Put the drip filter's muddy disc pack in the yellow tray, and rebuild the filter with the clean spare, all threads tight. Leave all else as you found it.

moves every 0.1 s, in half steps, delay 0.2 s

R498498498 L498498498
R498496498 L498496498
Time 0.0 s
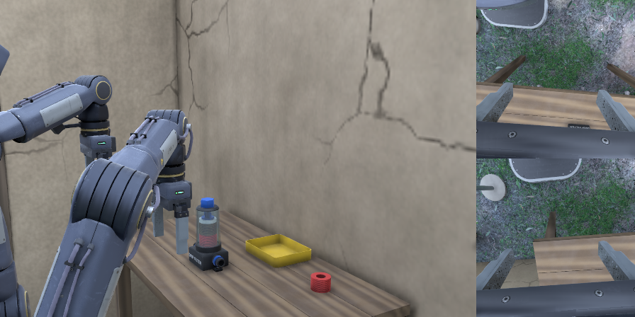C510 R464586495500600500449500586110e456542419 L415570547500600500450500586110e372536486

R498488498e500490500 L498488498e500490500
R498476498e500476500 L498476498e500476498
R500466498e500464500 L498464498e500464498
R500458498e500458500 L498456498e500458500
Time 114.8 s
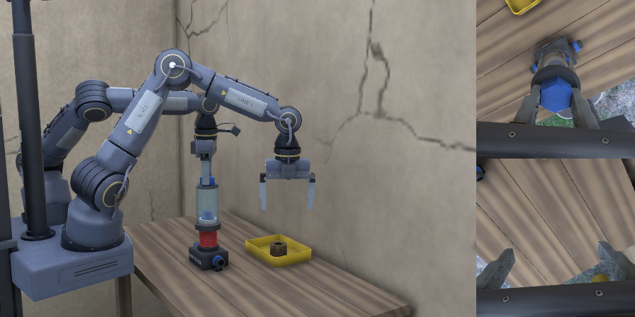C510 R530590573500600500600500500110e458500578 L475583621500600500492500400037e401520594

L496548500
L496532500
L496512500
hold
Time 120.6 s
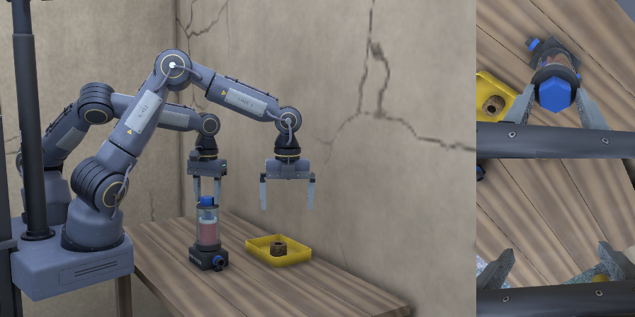C510 R530590573500600500600500500110e457500578 L475598621499600500405499532053e403522594

L498498500500382498500e500502500
L496498500500390500476e500498504
L496498500500430500500
L498498500500470500500
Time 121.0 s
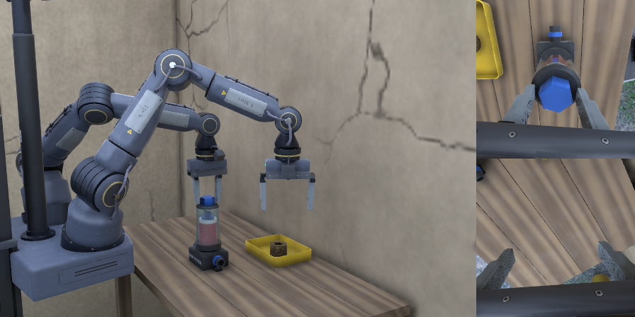C510 R530590573500600500600500500110e458500578 L475598621500600500412500452053e403522594

hold
hold
hold
hold
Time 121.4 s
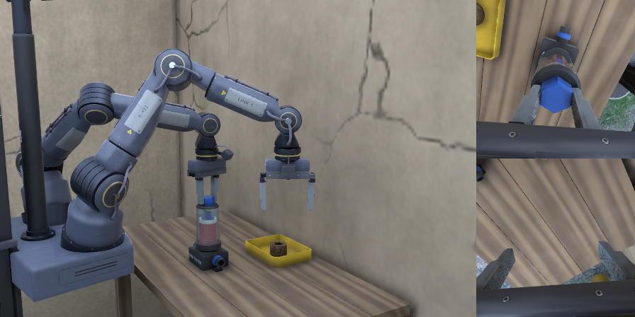C510 R530590573500600500600500500110e457500578 L475598621499600500425500434038e403522594

hold
L498498502500548500500
L498498502500594500500
L498498502500618500500e499474530
L496498502500616500500
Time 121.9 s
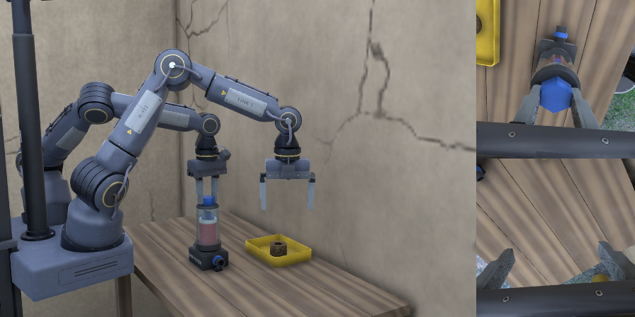C510 R530590573500600500600500500110e457500578 L475598621499600500412500452037e403521595

L496498502500616500500
L496498502498616500500
L496498502498618500500
L496498502498616500500e502492516
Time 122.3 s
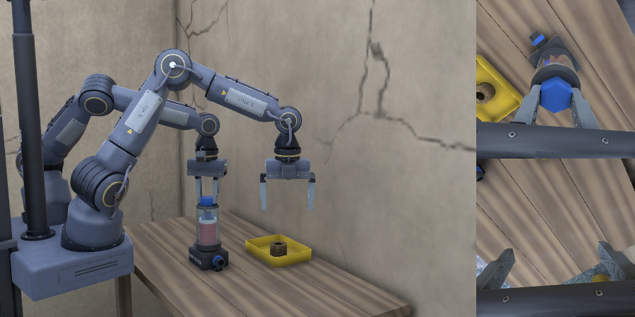C510 R530590573500600500600500500110e458500578 L475598621500600501405500533037e402516600

L496498502500618500500e502500504
L496498502500618500500e502506496
L496498502500618500500e504502502
L496498502500616500500e504500504
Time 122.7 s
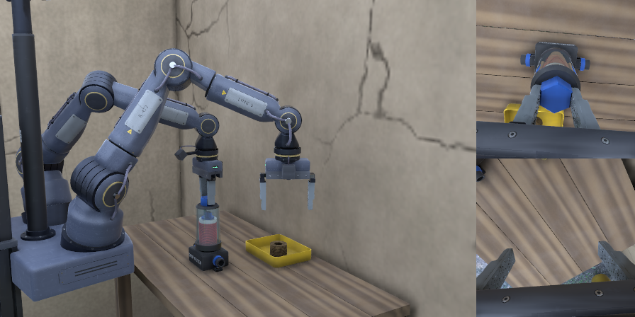C510 R530590573500600500600500500110e458500578 L475598621500600500461500592037e402514603

L496498502500616502500e504504500
L496498502500618502500e504502502
L496498502500618502500e504502502
L496498502500616502500e504504498
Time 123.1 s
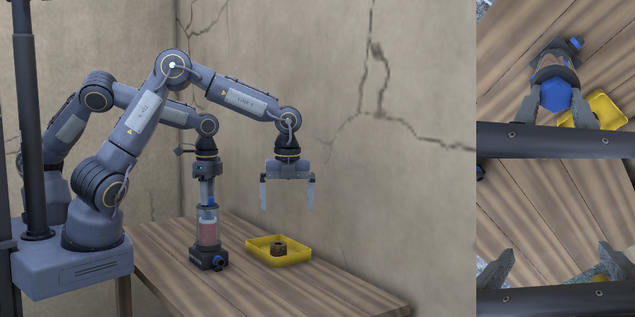C510 R530590573500600500600500500110e457500578 L475598621501600500543500590037e402514604

L496498504500618502500e504504502
L496498504500618500500e504502504
L496498504500618500500e504504498
L496498504500610500516e504506496
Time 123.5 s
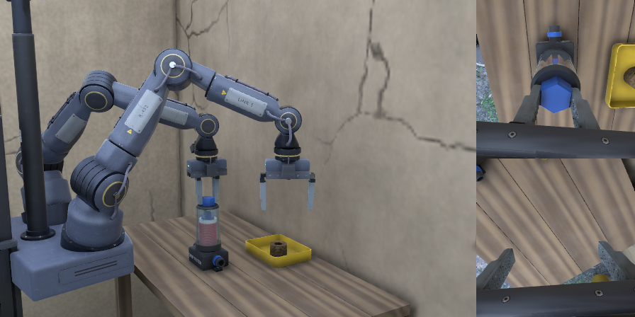C510 R530590573500600500600500500110e458500578 L475598621501600500595500530037e402514604

L496498504502568500500
L496498504502528500500
hold
hold
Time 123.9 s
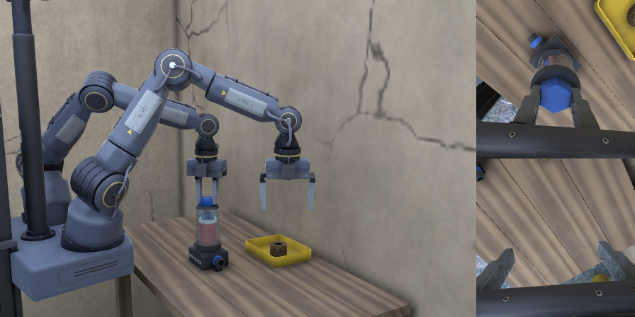C510 R530590573500600500600500500110e457500578 L475598621500600500595500468037e402514604

hold
hold
hold
L498498502
L498498498500500500500
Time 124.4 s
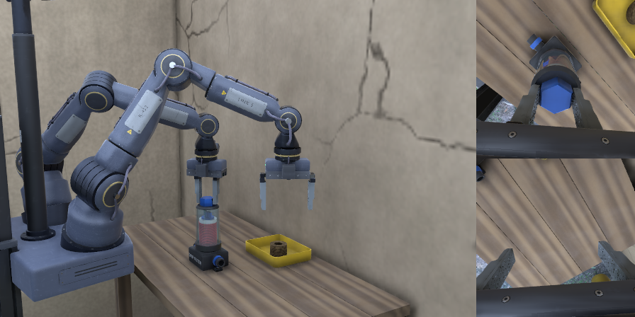C510 R530590573500600500600500500110e457500578 L475598621500600500594500467049e402514604

R498498500
hold
hold
L496500500500452500500
L496500500500406500500
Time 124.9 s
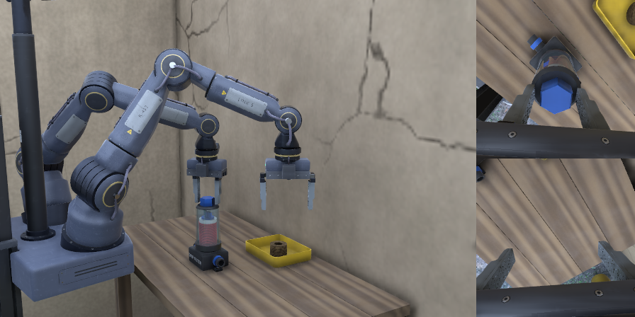C510 R530590573500600500600500500110e458500578 L475598621500600500594500467053e402514604

L498498500500386500500
L498498500500382500500
L498498502500384500500
L496500502500382500500
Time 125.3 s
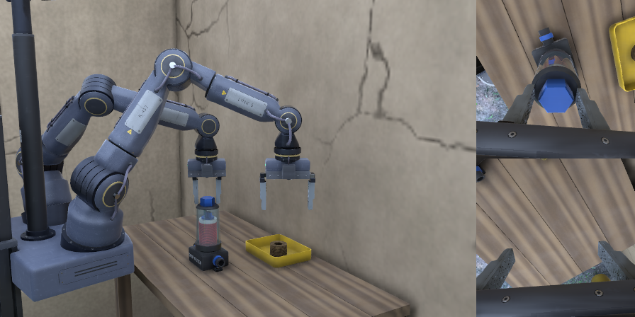C510 R530590573500600500600500500110e458500578 L475598621500600500598500519053e402517599

L496498500500384500500e504516484
L498498500500382500500e503510492
L498498500500384500500e502500502
L496500500500384500500e502502502
